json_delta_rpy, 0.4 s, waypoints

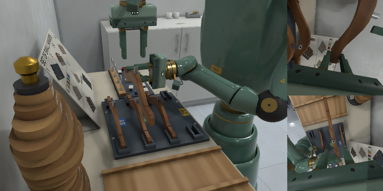R 521 59 292, 0 0 -100, 98 -18 0, 40. L 493 -38 186, 98 -18 0, 0 1 100, 29. Base. Camera 759 594 487, -39 -78 -49, -89 45 0

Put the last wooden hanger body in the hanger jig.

{"right": {"position": {"x": -0.1, "y": 0.4, "z": -0.5}, "rotation": {"roll": 0.2, "pitch": 0.0, "yaw": 0.3}}, "left": {"position": {"x": -10.3, "y": -53.8, "z": -0.7}, "rotation": {"roll": 0.1, "pitch": 0.2, "yaw": -0.3}, "grip": 0.18}, "base": {"forward": 0.2, "left": 0.5, "turn_left": 0.0}}
